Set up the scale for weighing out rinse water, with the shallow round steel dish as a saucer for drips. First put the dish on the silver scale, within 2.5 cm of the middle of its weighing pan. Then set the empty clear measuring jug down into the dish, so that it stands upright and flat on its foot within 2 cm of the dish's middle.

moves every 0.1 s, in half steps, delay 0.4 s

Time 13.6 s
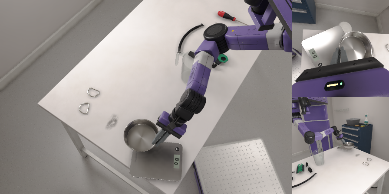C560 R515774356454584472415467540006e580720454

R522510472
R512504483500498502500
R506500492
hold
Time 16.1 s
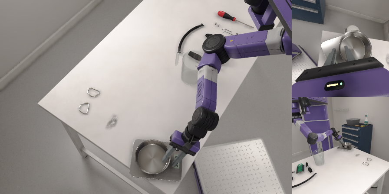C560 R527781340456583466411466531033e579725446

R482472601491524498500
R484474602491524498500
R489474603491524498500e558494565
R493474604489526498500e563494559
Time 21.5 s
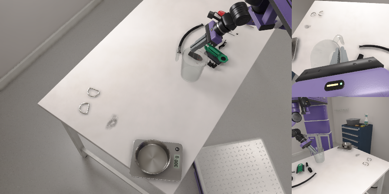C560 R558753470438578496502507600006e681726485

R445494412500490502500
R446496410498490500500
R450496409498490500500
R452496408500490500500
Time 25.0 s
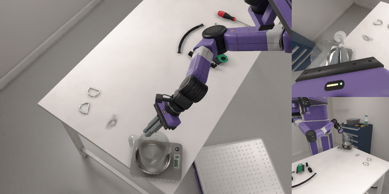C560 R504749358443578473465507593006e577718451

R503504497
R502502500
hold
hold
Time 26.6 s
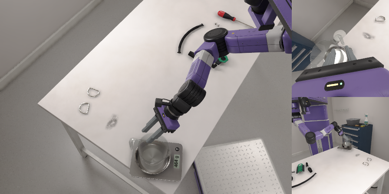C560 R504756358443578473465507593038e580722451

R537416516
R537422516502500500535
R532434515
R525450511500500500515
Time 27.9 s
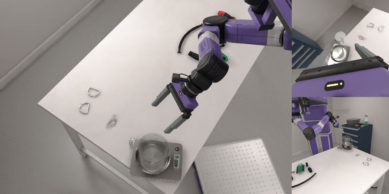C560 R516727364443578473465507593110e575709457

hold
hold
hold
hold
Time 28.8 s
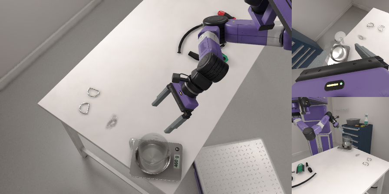C560 R516727364443578473465507593110e575709457

done
